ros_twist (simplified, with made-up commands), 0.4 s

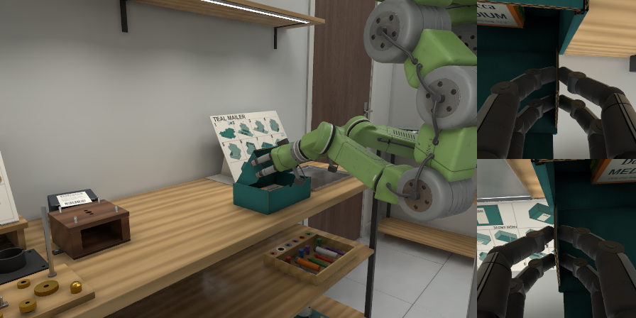R 504 -80 136, 90 -2 -43, 3 100 2, 0, tips 18 -8 146, 18 8 147, -18 9 147, -18 -7 147. L 502 128 134, 90 3 -44, -5 100 -2, 0, tips 18 7 146, 18 -5 146, -18 -5 146, -18 7 146. Base. Camera -161 911 377, 68 -71 -20, -73 -69 -1

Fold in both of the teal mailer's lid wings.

right_twist: {linear: {x: -0.011, y: 0.000, z: -0.014}, angular: {x: -0.01, y: -0.14, z: 0.05}}
right_gripper: {position: 0.014}
right_thumb: {thumb_x: 0.000, thumb_y: -0.028, thumb_z: 0.001}
right_index: {index_x: 0.000, index_y: 0.024, index_z: 0.000}
right_middle: {middle_x: 0.000, middle_y: 0.024, middle_z: 0.000}
right_ring: {ring_x: 0.000, ring_y: -0.030, ring_z: 0.001}
left_twist: {linear: {x: -0.010, y: 0.000, z: -0.011}, angular: {x: 0.02, y: -0.15, z: -0.04}}
left_gripper: {position: 0.000}
left_thumb: {thumb_x: 0.000, thumb_y: 0.000, thumb_z: 0.000}
left_index: {index_x: 0.000, index_y: 0.000, index_z: 0.000}
left_middle: {middle_x: 0.000, middle_y: 0.000, middle_z: 0.000}
left_ring: {ring_x: 0.000, ring_y: 0.000, ring_z: 0.000}
cmd_vel: {linear: {x: 0.000, y: 0.000}, angular: {z: 0.000}}
